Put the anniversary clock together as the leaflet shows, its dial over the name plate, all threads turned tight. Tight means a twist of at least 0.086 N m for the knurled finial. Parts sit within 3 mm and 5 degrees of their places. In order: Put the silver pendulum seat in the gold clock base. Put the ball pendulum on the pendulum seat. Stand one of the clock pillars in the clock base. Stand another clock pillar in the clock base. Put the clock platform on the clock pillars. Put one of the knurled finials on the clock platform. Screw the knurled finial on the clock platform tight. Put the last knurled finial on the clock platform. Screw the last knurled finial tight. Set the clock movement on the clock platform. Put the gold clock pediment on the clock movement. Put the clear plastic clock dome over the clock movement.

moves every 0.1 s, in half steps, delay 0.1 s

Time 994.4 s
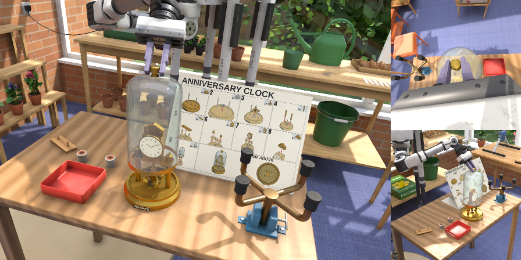C530 R478557402495571429400500507023e421543504

R498556492507500499500e498518499
R496548491507500499500
R499542493508500498500
R498528495
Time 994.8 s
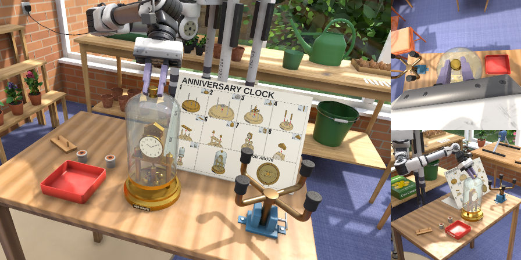C530 R477568400496574433400501507023e421548503

R499514497
R500504500500500500500
hold
hold
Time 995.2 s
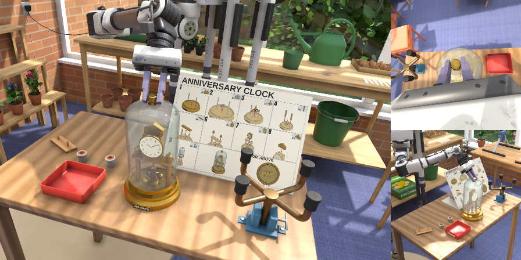C530 R477572399496575434400501507023e421550502

hold
R502504501
R501510498
R500512496
R498506492
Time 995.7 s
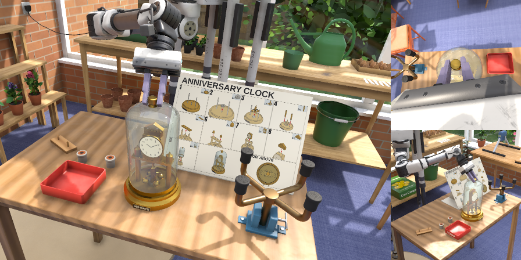C530 R477573399496575434400501507023e421551502

R497502489
R497500489
R498502495
R501504503497500501500
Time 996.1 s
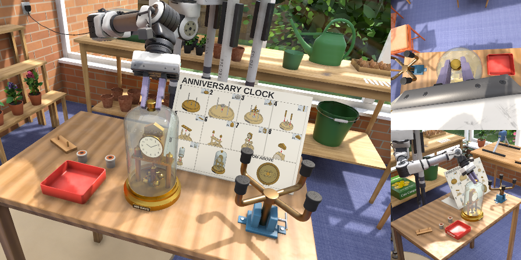C530 R477575397497576435400501507023e422552501

R502504508495500502500
R503504511495500502500
R503504511495500502500
R502504513
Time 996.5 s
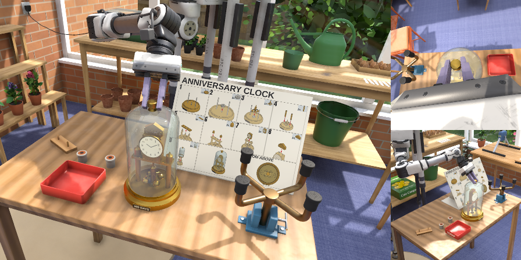C530 R477575398496573432400501507023e421553502

R500504512496500500500
R501504510496500500500
R504504509
R502504508499500502500
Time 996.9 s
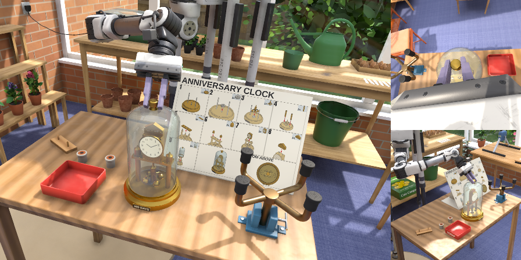C530 R478576401495571429400500507023e419554505

hold
hold
hold
hold
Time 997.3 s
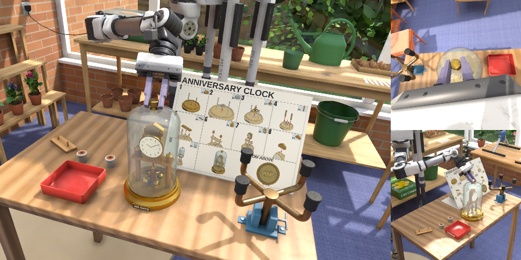C530 R478576402495570429400500507023e419554505

R500504500502500501522
hold
hold
hold
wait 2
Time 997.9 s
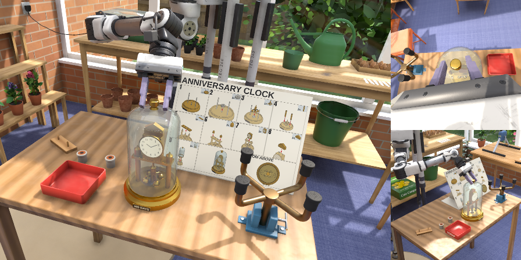C530 R478576402495570429400500507045e419554505

R501494503500500500525
R503474515
R503450531500500500540
R501434551500500500540
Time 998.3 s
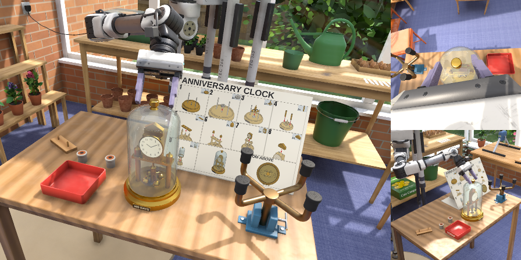C530 R478573404495570429400500507077e418553505

R503430564e482458529
R505436565
R505444556
R503458543
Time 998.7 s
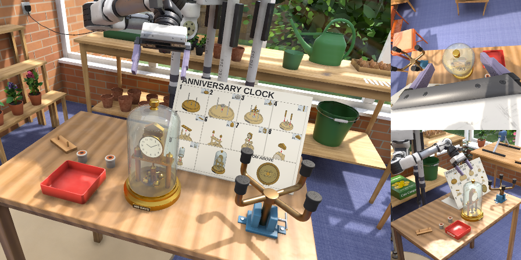C530 R479559416495570429400500507110e415545511

R502472529
R499486513
R500496504
hold
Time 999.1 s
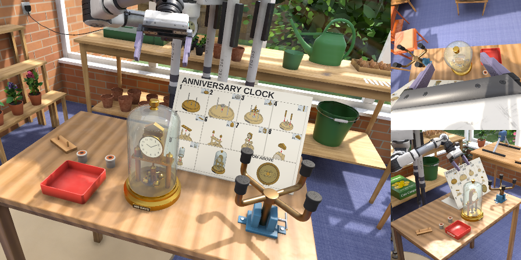C530 R479554422495570429400500507110e414542513

hold
hold
hold
hold
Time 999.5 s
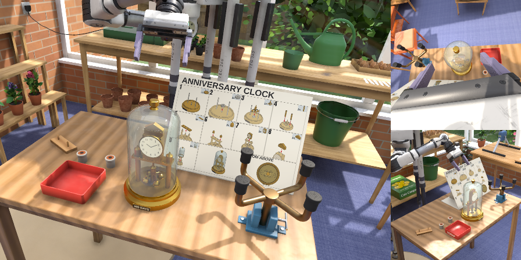C530 R479554422495570429400500507110e414542513

hold
hold
hold
hold
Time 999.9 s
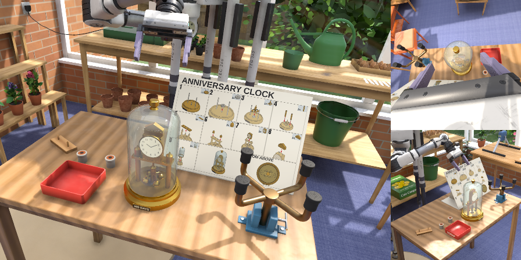C530 R479554422495570429400500507110e414542513

done
